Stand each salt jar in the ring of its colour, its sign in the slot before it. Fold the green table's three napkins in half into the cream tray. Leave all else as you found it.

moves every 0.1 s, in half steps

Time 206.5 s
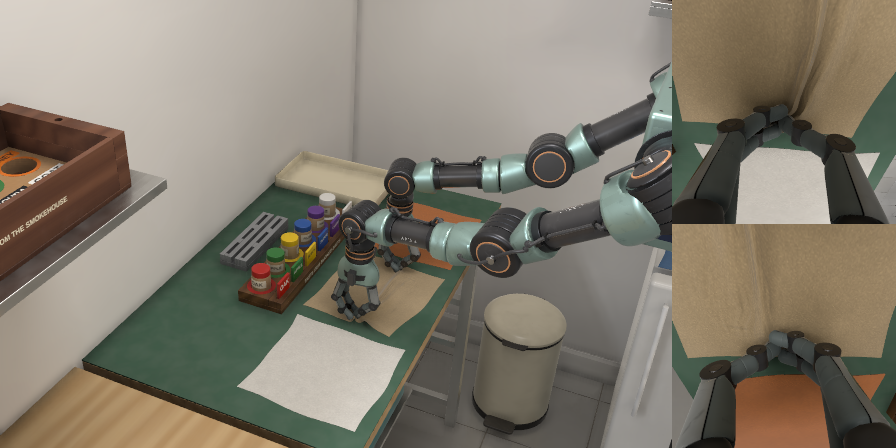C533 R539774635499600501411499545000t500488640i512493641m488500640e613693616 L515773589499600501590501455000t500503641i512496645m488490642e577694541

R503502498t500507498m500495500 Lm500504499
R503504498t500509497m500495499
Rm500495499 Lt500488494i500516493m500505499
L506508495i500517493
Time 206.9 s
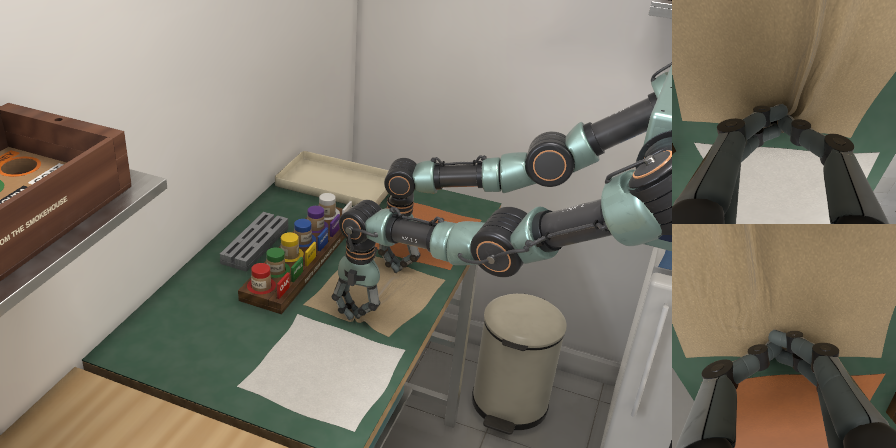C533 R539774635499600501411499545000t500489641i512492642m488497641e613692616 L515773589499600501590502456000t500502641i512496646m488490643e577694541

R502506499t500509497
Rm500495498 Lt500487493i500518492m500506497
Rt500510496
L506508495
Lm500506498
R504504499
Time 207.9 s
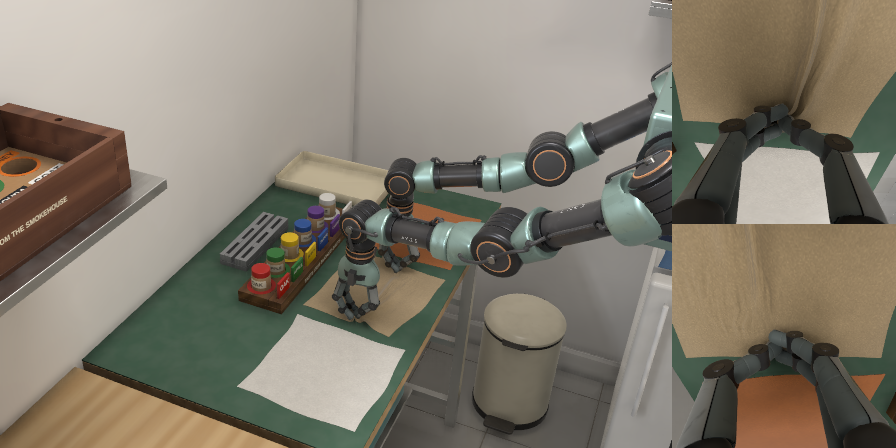C533 R539774635499600501411499545000t500489641i512492643m488497642e613692616 L515773589499600501590502456000t500503642i512496646m488491643e577694541

hold
hold
R503504500
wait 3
L506506495
R503506500
L506508495
hold
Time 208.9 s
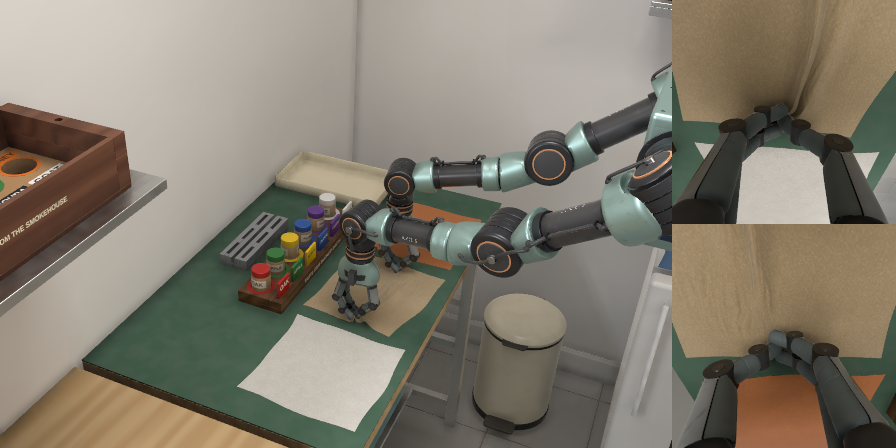C533 R539774635499600501411499545000t500489641i512492643m488497642e613692616 L515773589499600501590502456000t500503642i512496646m488491643e577694541

R503504500
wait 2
R504500499 L506504495
R504494499 L506498495
R503488500 L506490495
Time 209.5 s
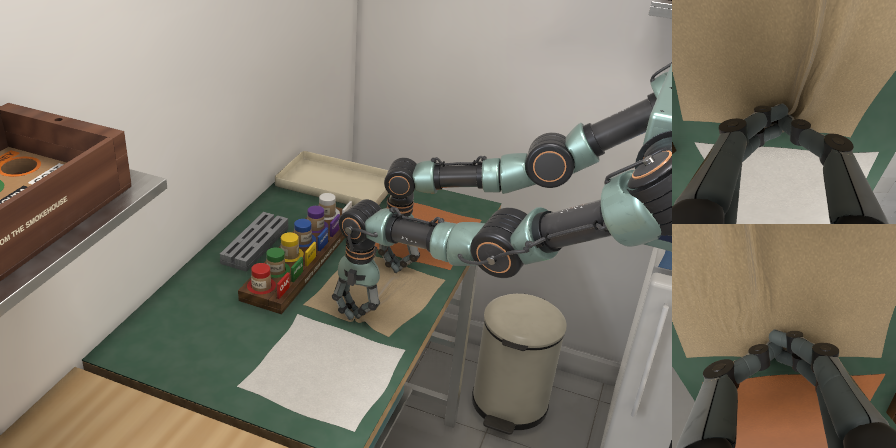C533 R539774635499600501411499545000t500490641i512493643m488497642e613693616 L515773589499600501590501456000t500503642i512496646m488491643e577695541

R502480499t500510496m500495497 L506484495t500486492
R505476496i500492495 L506480498i500518491
R505476496t500495504i500507504m500505505 L506478498
R504484499t500497504m500504505 L503484498
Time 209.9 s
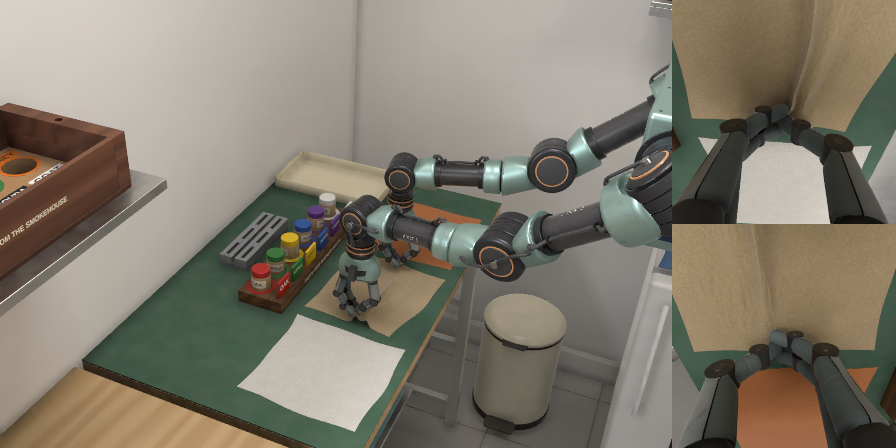C533 R539770635499600501411499545000t500489643i512494644m488498643e615695614 L515770589499600500590501455000t500503642i512497647m488491643e579696541

Rt500499503i500509503m500505504
Rt500502501i500507501m500504501 L502498499
Rt500504500i500505500
Rt500505500
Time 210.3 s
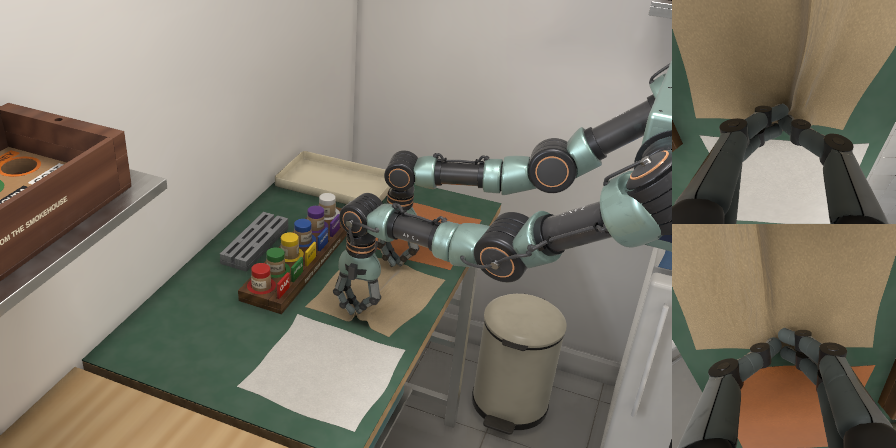C533 R539769635499600501411499545000t500489645i512503646m488503647e615695614 L515769589499600500590501455000t500503642i512497647m488491643e579696541

Rt500505500
Rt500501500i500499500m500499500
Rt500508496i500493497m500493497
Rt500515491i500487493m500487493
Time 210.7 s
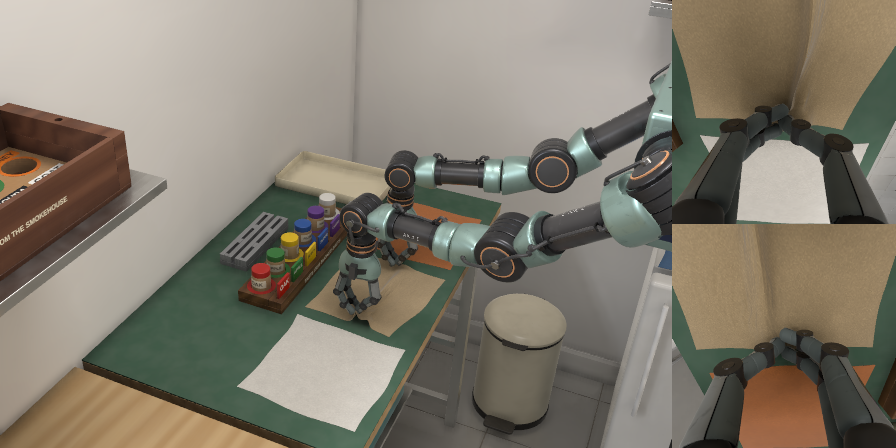C533 R539769635499600501411499545000t500493645i512503646m488503646e615695614 L516769589499600500590501455000t500503642i512497647m488491643e579696541

Rt500519489i500485492m500485492
Rt500504499i500499500m500499500
Rt500468509i500529508m500525507
R503496498t500440505i500557506m500566503
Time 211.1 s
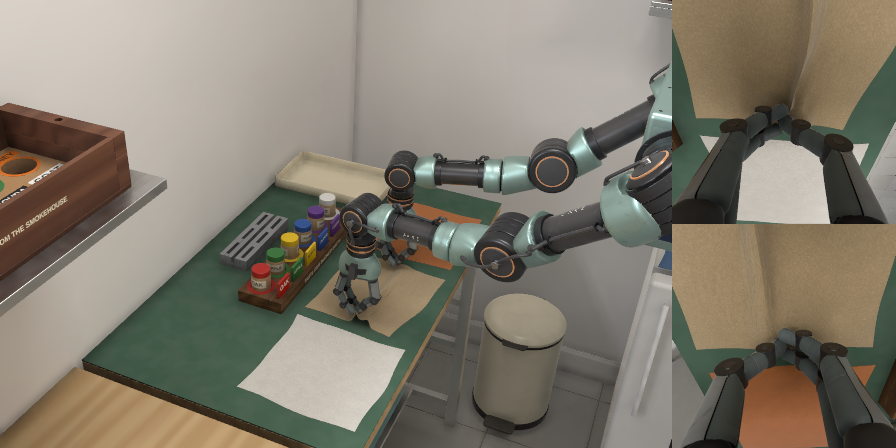C533 R539769635499600501411499545000t500494644i512502646m488502646e615695614 L515769589499600500590501455000t500503642i512497647m488491643e579696541

Rt500440501i500564500m500566500
Rt500459494
R503498498t500480494i500525493m500521494
R502498496500502500500t500490497i500511496
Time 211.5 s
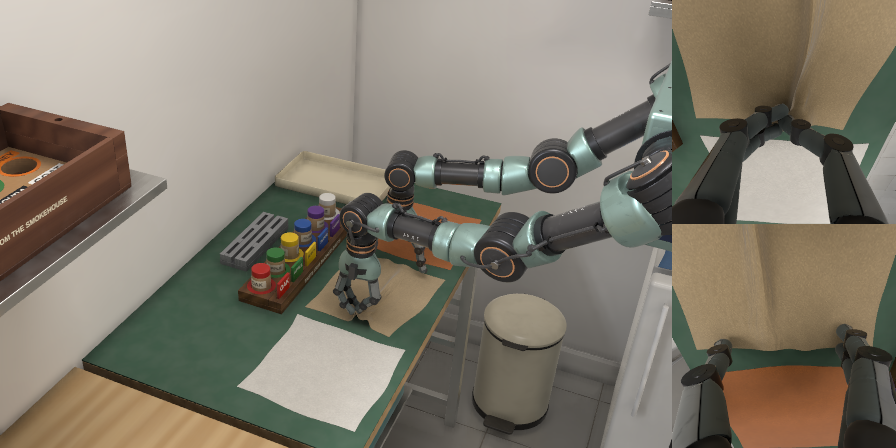C533 R539769635499600501411499545119t500431648i512566649m488568649e615695614 L515769589499600500590501455000t500503642i512497647m488491643e579696541

hold
hold
R503498498t500501500
Rt500501500
R502498496
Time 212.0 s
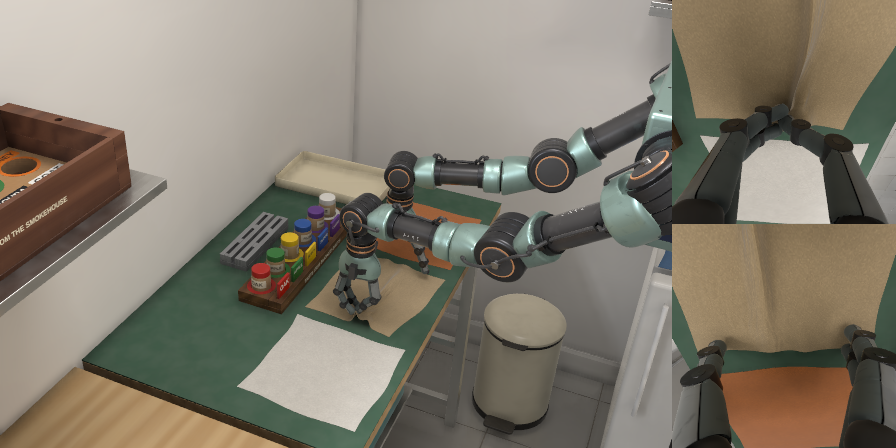C533 R538769635499600501411499546126t500425646i512573646m488574646e615695614 L515769589499600500590501455000t500503642i512497647m488491643e579696541

R502498496500502500500
hold
R503498498
R503498498
hold
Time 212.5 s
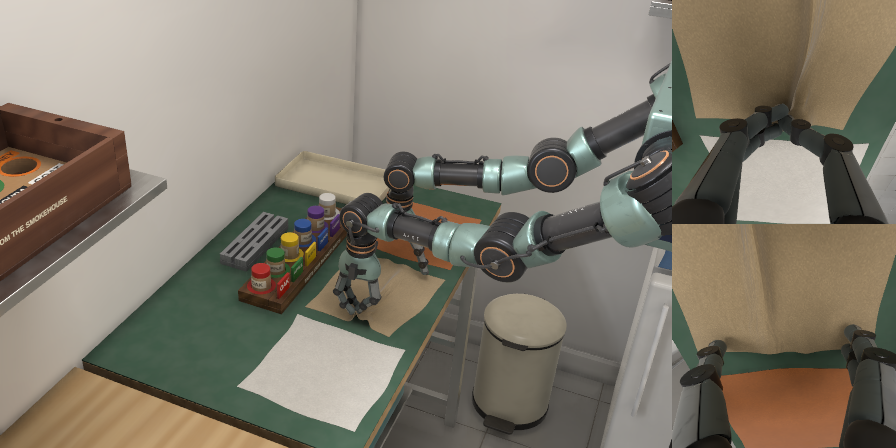C533 R538769634499600501411499546126t500425646i512573646m488574646e614694614 L515769589499600500590501455000t500503642i512497647m488491643e579696541

R503500498
R502500496498502501500
hold
hold
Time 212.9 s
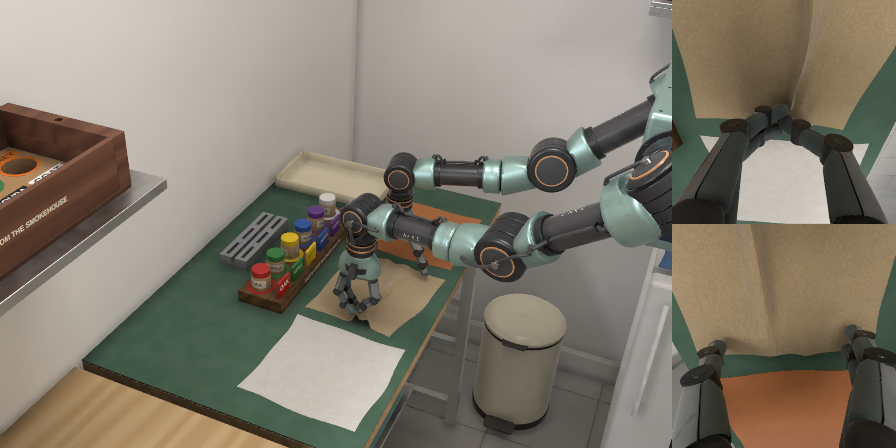C533 R538770634499600500412499547126t500425646i512573646m488574646e614694614 L515769589499600500590501455000t500503642i512497647m488491643e579696541

R504498499
hold
R503500498
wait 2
R503498500
hold
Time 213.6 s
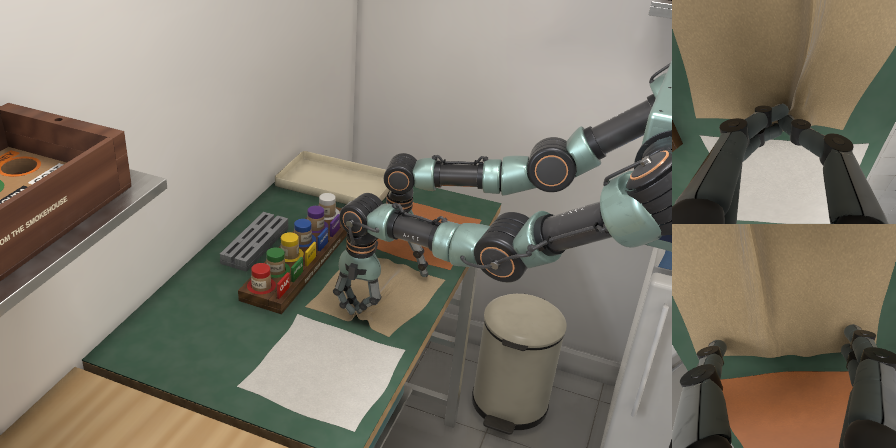C533 R538770634499600500412499547126t500425646i512573646m488574646e614694614 L515769589499600500590501455000t500503642i512497647m488491643e579696541

R504500499
hold
R503500498
hold
